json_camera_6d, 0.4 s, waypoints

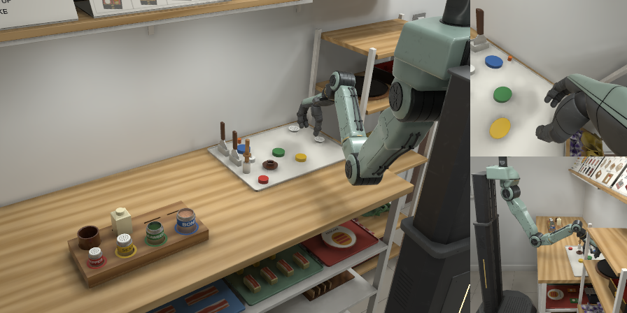R 289 -111 1825, -2 86 51, -47 -46 76, 57, tips 20 18 149, 31 94 150, 8 94 150, -13 49 79. Base. Camera 928, 2 -86 -51
{"arm": {"position": [0.289, -0.111, 1.825], "rotation": [-0.882, 0.226, -0.414, -0.471, -0.456, 0.755], "gripper": 0.057, "thumb": [0.020, 0.018, 0.149], "index": [0.031, 0.094, 0.150], "middle": [0.008, 0.094, 0.150], "ring": [-0.013, 0.049, 0.079]}, "base": [0.000, 0.000, 0.000]}

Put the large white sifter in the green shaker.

{"arm": {"position": [0.338, -0.130, 1.888], "rotation": [-0.927, 0.177, -0.331, -0.375, -0.476, 0.795], "gripper": 0.057, "thumb": [0.020, 0.018, 0.149], "index": [0.031, 0.094, 0.150], "middle": [0.008, 0.094, 0.150], "ring": [-0.013, 0.048, 0.079]}, "base": [0.000, 0.000, 0.000]}
